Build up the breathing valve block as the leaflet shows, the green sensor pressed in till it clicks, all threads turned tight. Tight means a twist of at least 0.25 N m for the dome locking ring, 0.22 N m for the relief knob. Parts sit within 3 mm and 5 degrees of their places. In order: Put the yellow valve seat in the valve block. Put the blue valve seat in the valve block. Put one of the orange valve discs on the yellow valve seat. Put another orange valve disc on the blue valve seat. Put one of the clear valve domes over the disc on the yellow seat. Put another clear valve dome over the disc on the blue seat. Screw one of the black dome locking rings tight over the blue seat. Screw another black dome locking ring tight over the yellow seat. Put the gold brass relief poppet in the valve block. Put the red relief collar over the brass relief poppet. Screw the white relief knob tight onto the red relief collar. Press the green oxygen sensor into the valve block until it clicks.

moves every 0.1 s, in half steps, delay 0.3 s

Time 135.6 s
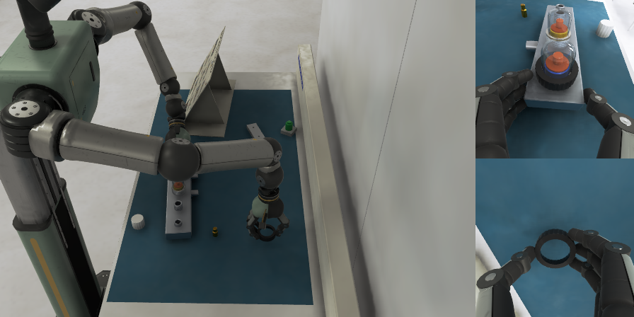C541 R515785494500600500401500512051t500466645i523527647m500535647r477526646e459681458 L442789572509550414401501489076t500548645i523463647m500454647r477454647e402691669

R448438526500424500500 Lt500497500r500506500
R437454533500424500500 Lt500496500i500501500m500506500
R431474539500426500500 Lt500495500m500507500r500507500
R428486540501426503500
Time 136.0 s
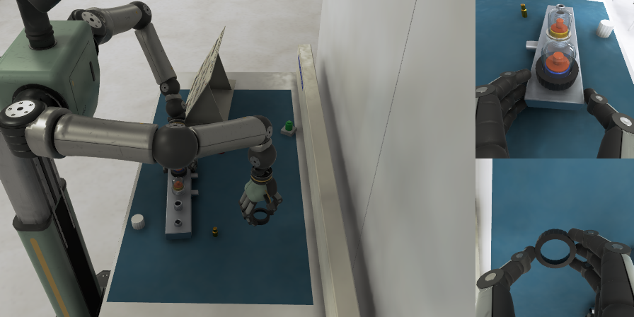C541 R509769498500600500408500460051t500466645i523527647m500535647r477526646e459667453 L442789572510550414401500489077t500548645i523460647m500454647r477454647e402691669

R426494542501424503500
R428498542500426500500 Lt500496500
R425500543500426500500 Lm500506500
R425498543500426500500 Lr500506500
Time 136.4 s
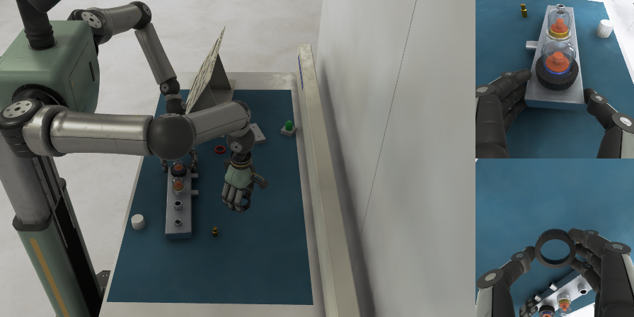C541 R495764507500600500445500417051t500466645i523527647m500535647r477526646e458659451 L442789572510550414401501489076t500548645i523461647m500454647r477454647e402691669

R428498542502428501500 Lt500497500
R426500542501424503500e503482539 Li500499500
R428498540500426500500
R426498542500426500500
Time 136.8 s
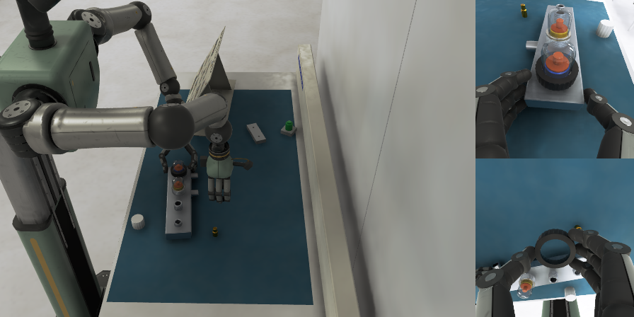C541 R479764517500600500498500400051t500466645i523527647m500535647r477526646e459655455 L442789572510550414401501489076t500548645i523461647m500454647r477454647e402691669

R426504542502426501500
R428508540502428501500
R431510539500430500500 Lt500496500
R433512538500432500500 Li500501500r500507500
